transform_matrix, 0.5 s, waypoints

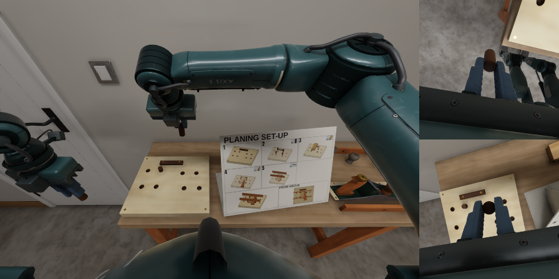R 474 91 304, 50 0 -87, -1 -100 -1, 17. L 309 375 193, 0 0 -100, 1 -100 0, 17. Base. Head 0 41. Camera 114 0 555, 75 0 -66, 0 -100 0
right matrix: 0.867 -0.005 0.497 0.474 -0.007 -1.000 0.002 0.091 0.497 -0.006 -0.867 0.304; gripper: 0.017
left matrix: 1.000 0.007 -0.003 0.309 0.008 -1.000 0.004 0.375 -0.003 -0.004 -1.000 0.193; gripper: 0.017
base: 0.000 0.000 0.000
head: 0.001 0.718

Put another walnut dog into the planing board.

right matrix: 0.866 -0.001 0.501 0.486 -0.005 -1.000 0.007 0.124 0.501 -0.009 -0.866 0.134; gripper: 0.001
left matrix: 1.000 0.008 -0.003 0.309 0.008 -1.000 0.003 0.375 -0.003 -0.003 -1.000 0.193; gripper: 0.000
